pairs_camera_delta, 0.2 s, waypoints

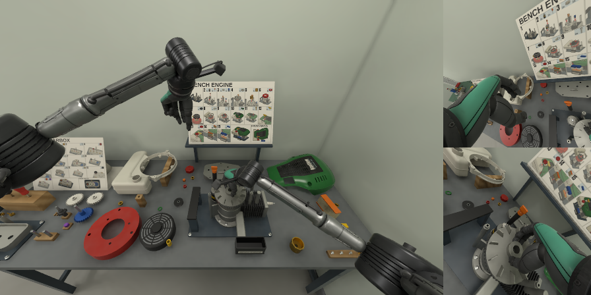R 38 180 621, 1 81 59, -34 -55 76, 32, tips 15 26 124, 24 73 125, 6 75 125, -10 42 56, -22 41 51. L -123 -83 498, 0 80 61, 56 50 -66, 41, tips 15 -19 124, 24 -75 125, 6 -75 125, -10 -40 66, -22 -39 59. Base. Head 0 35. Camera 701, 0 -80 -59

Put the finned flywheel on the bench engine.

R: position x=+0 y=+3 z=+1 rotation rx=+0.1 ry=+0.0 rz=+0.0 grip=-15 thumb thumb_x=+6 thumb_y=+44 thumb_z=-23 index index_x=-3 index_y=-24 index_z=-7 middle middle_x=-1 middle_y=-25 middle_z=-10 ring ring_x=+0 ring_y=-1 ring_z=+0 little little_x=+0 little_y=+0 little_z=+0 | L: position x=+0 y=+0 z=-1 grip=+1 thumb thumb_x=+0 thumb_y=+0 thumb_z=+0 index index_x=+0 index_y=+0 index_z=+0 middle middle_x=+0 middle_y=+0 middle_z=+0 ring ring_x=+0 ring_y=+0 ring_z=+0 little little_x=+0 little_y=+0 little_z=+0 | base forward=+0 left=+0 turn_left=+0.0 | head pan=+0.1 tilt=+0.0
